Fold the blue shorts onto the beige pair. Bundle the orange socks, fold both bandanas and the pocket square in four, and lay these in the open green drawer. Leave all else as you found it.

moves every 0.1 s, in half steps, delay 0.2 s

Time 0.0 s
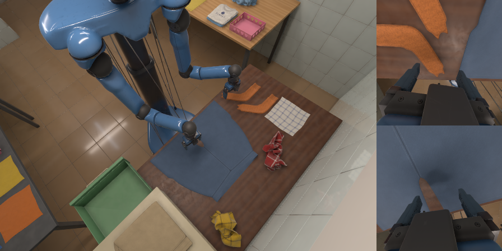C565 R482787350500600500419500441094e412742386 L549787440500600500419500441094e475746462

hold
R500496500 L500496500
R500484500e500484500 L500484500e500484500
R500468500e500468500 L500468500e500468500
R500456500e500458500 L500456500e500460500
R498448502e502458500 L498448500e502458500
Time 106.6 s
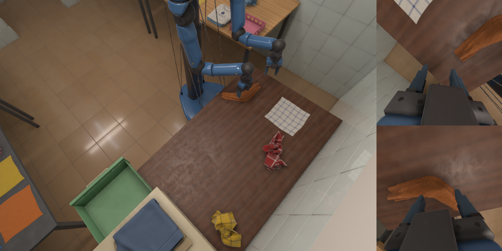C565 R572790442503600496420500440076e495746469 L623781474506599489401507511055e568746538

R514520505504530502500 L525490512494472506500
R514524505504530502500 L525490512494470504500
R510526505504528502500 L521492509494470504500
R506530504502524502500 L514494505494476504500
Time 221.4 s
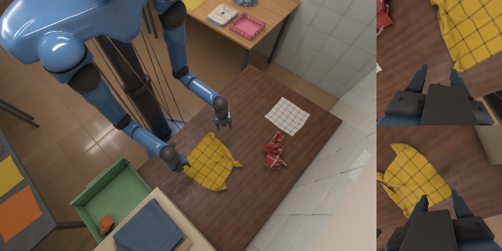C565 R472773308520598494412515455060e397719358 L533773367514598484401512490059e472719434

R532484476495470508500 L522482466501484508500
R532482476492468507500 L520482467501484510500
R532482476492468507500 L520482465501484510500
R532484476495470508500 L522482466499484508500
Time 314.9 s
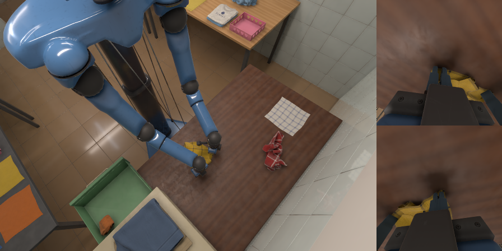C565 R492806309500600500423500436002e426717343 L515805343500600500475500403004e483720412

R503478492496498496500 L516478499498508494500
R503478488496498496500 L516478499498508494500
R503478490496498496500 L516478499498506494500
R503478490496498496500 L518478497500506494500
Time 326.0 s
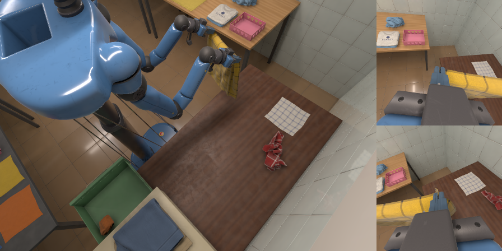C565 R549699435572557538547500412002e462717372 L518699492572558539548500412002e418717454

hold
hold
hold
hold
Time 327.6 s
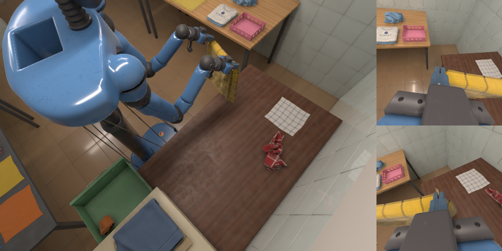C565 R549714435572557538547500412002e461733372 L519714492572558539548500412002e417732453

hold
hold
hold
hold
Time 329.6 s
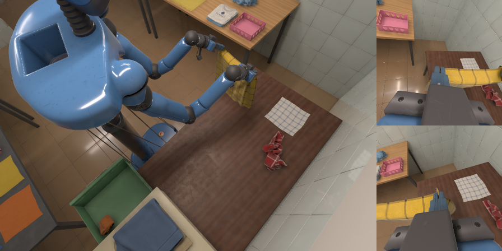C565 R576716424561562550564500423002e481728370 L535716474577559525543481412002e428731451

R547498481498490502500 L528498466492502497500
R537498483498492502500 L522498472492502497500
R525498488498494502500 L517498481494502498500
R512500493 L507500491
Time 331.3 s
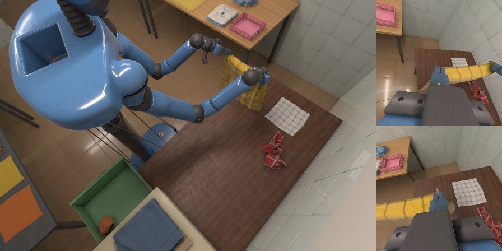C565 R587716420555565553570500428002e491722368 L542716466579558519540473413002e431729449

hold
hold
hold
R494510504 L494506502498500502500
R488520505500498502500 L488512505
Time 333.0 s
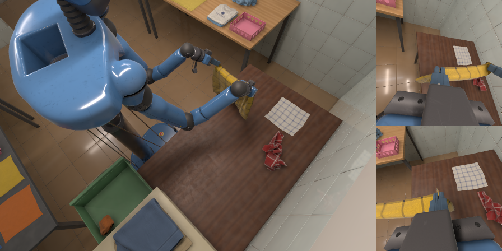C565 R569731407549572549571500429002e475732361 L524728453574566514543469415002e415736445

R470526468493500509500 L468526468490502507500
R468528470493500509500 L468528468490502507500
R468528470492500507500 L470528470490502507500
R470530468492500507500 L470528470492502507500
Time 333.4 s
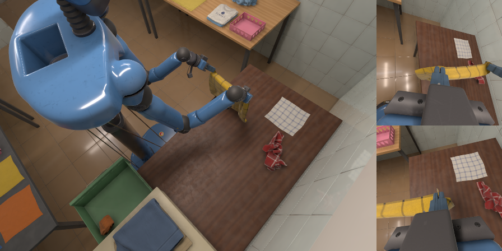C565 R563736400545578545570501429002e470735358 L517734446571570508543466417002e409738444

R472530470493500509500 L470530470492502507500
R470530470493500509500 L470530470490500507500
R472532472492500507500 L470532472490500507500
R472534472492500507500 L472534472492502507500
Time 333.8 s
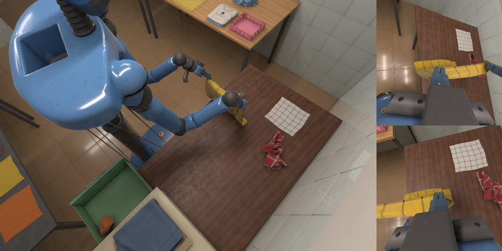C565 R556743394540582540570501429002e465737356 L510740440568574503544463418002e402740444

R472534474492500507500 L472534474494500506500
R472534474492498507500 L472534474494500506500
R474536474492500507500 L474536474492500507500
R476536476494500506500 L474536474492500507500
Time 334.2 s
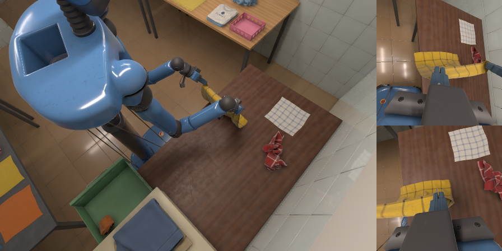C565 R550750388536586536570500429002e459738354 L504748433564577499546460421002e396740444

R474536476494500506500 L474536474494502504500
R474536476494500506500 L474536476494502504500
R474536476494500504500 L474536476494500504500
R476536476494500504500 L474536476494500504500
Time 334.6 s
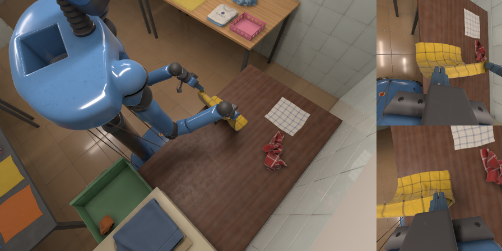C565 R544759382531589532570500429002e453740353 L498756428561579495547459422002e390741445

R476538476494500504500 L474538476494500504500
R476536476494500504500 L476536476494500506500
R479530481496500504500 L481528481496500504500
R485520487 L487520487496502502500
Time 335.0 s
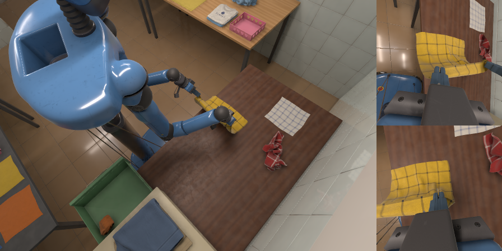C565 R539767377528592528570500429002e447740352 L493764422558581491549457424002e385741446

R493510492498500502500 L491512493
hold
R500500500
hold
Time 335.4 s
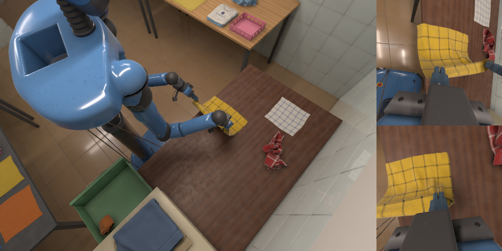C565 R536771374527593526570500429002e445741351 L490768420556582489549456425002e383741446

hold
L502500502
R506500506 L506500506500498502500
R513502511 L513502513
R521506519 L521506521502498502500
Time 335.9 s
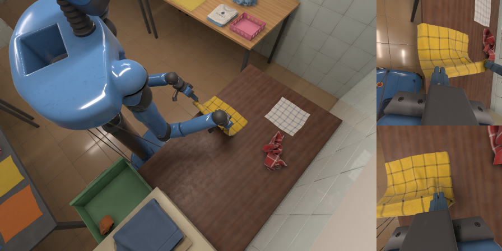C565 R536771374526593526570500429002e445741351 L491768420556582489549456425002e384741446

R526508522498500502500 L528510524502498504500
R528510524 L530512526502498504500
R528512524 L528514526502498504500
R526514524498500500500 L526516526502498504500
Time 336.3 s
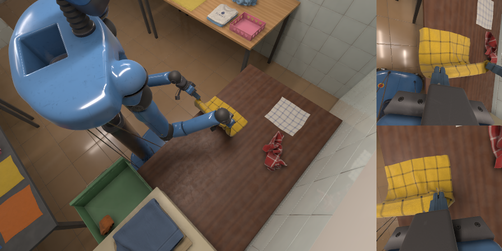C565 R541772378526593525570500429002e451740353 L496769425554583491552458425002e389741445

R524514522 L526516526500498504500
R526514522498500502500 L526516526502498506500
R526516522 L526518526502498506500
R524518522 L528520524502498506500
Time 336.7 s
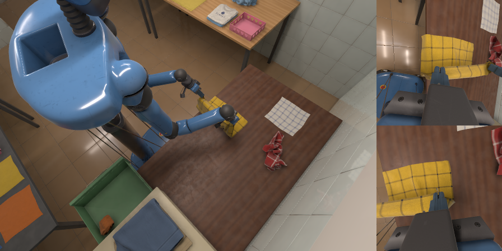C565 R547775384525594524570500429002e457739354 L502773431552585493554461425002e395741444

R522522523 L526524524504498506500
R521522521498500500500 L524524522504498506500
R521524521498500502500 L522526523504496506500
R521526521 L522526523505496508500
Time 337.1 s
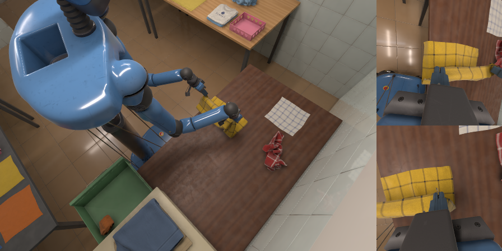C565 R552780389524594524570500429002e462738357 L508778436548588496557465425002e402740444

R519526519498500502500 L521528521505498508500
R519526519 L519530521505498508500
R517528519 L519530521504496506500
R517528519498500500500 L519528519505496508500
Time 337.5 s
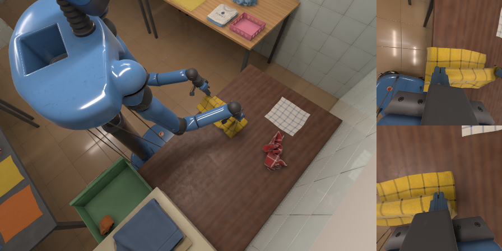C565 R557786393522595522570500429002e467736359 L513784441543590499560471425002e409738445

R517526517 L519528519505498508500
R519526517498500502500 L519530519505498508500
R517528517 L517532519507496510500
R517528517498498502500 L517532519507496510500
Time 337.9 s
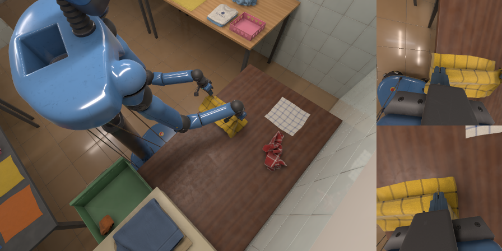C565 R561792397522595521570500429002e473733361 L517791445538593503563477426002e416736445

R515528515 L515532517505498508500
R511522511498500500500 L511526513505498508500
R506516506 L507518510504498506500
R502508502 L502508504
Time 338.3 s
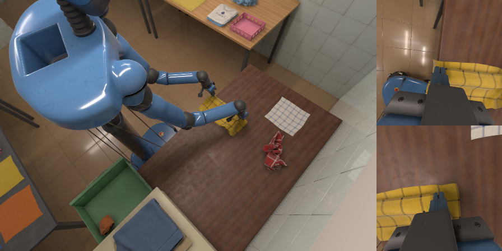C565 R564799401520596520571500429002e478731364 L521799449531595508566484427002e424733445

R500500500500500500500
R500498500
hold
hold
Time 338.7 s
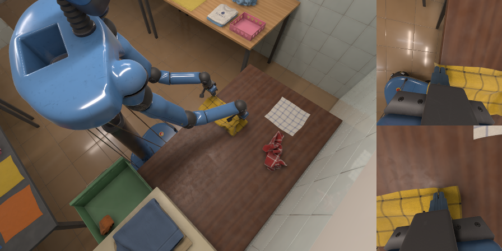C565 R565800401520596520570500429002e479730364 L521800450530595509567486427002e425732445

R502500500 L502500502
R506504506498500502500 L504506504500500504500
R511508509496500504500 L509512507500498506500
R515510511496500504500 L511514509501498508500
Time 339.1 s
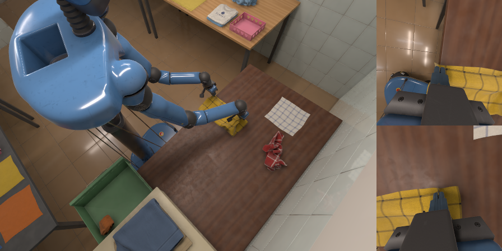C565 R566801402519596519570500429002e480729365 L522801450529595509567487427002e426732445

R513510511496500502500 L511512509498498506500
R507506508 L504508506500500504500
hold
R500498498 L498500500500500500500
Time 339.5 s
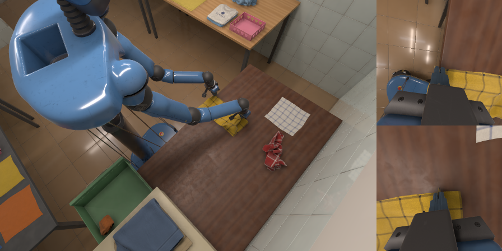C565 R568803404517597517570500429002e485726368 L524803452524597509568490428002e432729446

hold
hold
L500500500
R500500500500500500510 L498500500500500500510
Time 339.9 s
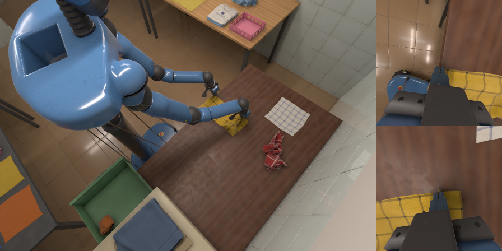C565 R568803404517597517570500429002e485726368 L524803452524597509568490428002e432729446

R502500496 L496500500
R505500492500500500524 L494500502500500500524
R507502489 L494498504
R509504489500500500515 L496498504500500500515
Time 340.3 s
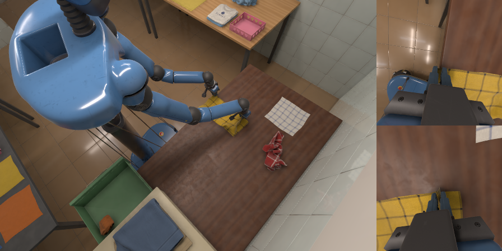C565 R569803403517597517570500429025e486726367 L523803452524597509568490428025e431729446

R511504489 L496500504
R511502489500500500504 L496500504500500500504
R507502491 L496498504
R504498496
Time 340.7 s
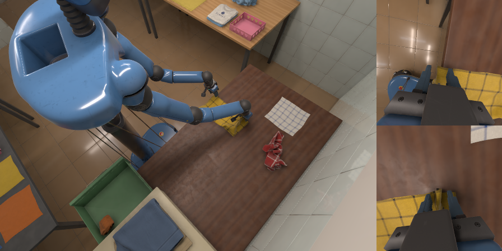C565 R571804400517597517570500429043e488724367 L522804453524597509568490428043e430730446

R502486498 L500490500
R502474500 L500478500
R502458502 L500462502
R498446502 L500446502
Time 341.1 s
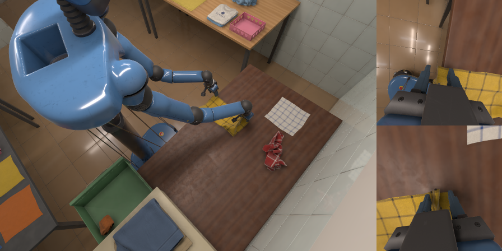C565 R572801400517597517570500429043e488724366 L522801453524597509568490428043e429730446

R492434501502500498500 L498434498502500498500
R488426501504500496500 L494426494506500496500
R486424501506500494500 L491424493508500493500
R484430501508500493500 L491430493506500494500
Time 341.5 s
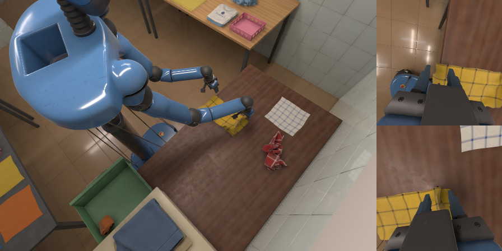C565 R571787400519596518570500429043e483727365 L522787453526596511568490427043e426732446

R488456499 L496456494504500496500
R496484500 L500484498
hold
hold
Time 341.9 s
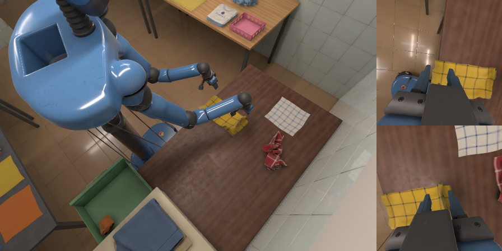C565 R568777400522595521570500429043e480730364 L521777452530594514568489427043e424733445

L500500500
hold
hold
L498498498
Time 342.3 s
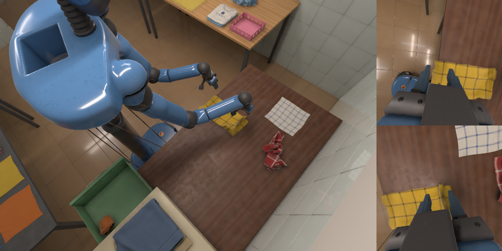C565 R569777400522595521570500429043e480730364 L521777452529595514568490427043e424733445

hold
hold
hold
B500502497
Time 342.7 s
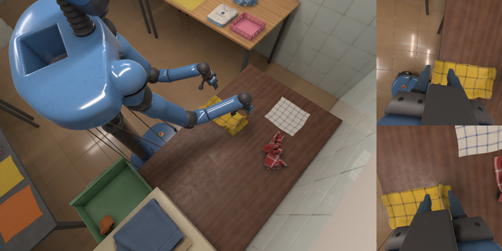C565 R569777400522595521570500429043e480730364 L521777452529595514568490427043e424733445

B500508491
B500515483
B501521476
B501527469
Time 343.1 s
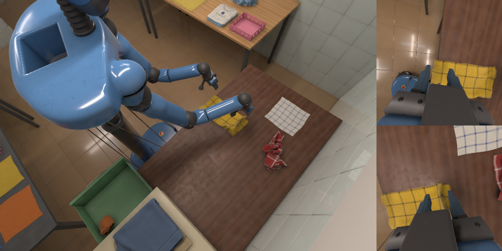C565 R568778398522595521568500427043e478730364 L521777450530595513566490425043e424733447

B502533462
B502539454
B503544448
B503549443
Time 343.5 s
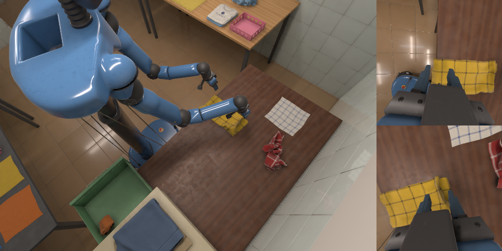C565 R562777391525595518559500419043e469730368 L521777449531595510557490418043e425733456

B504553439
B504556434
B504560429
B505563426
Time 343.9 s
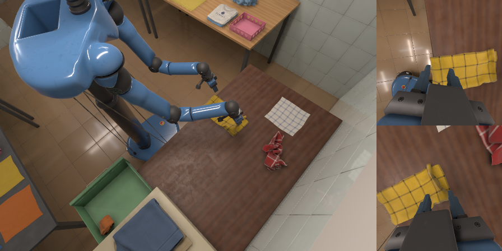C565 R550777381528595513543500410043e455730376 L521777445532595504541490409043e428733470

B506565423
B506566421
B506568420
B506569420
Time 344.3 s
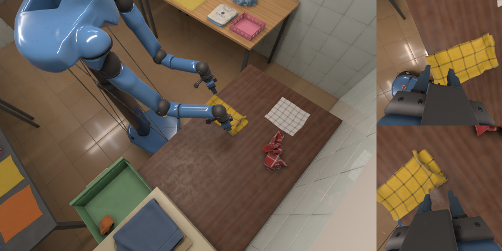C565 R534777372530595507521500402043e440730389 L521777441532595496518490402043e436733487

B506568420
B505567420
L502500500 B505566422
B505564425
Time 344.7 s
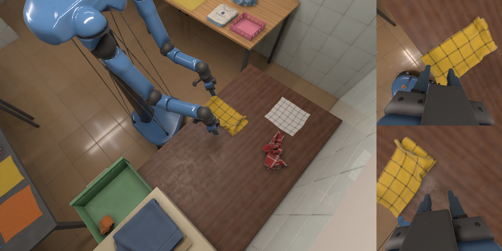C565 R515777367531595499497500400043e428730406 L519777437530595488494490401043e448733502

B505561428
B505558431
B504554436
B503551440
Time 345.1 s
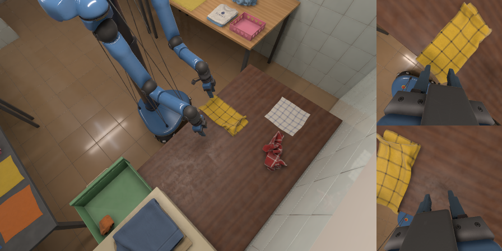C565 R497777366530595492474500403043e421730423 L517777434527595482472490405043e462733513

B503546446
B502541452
B502535458
B501529465
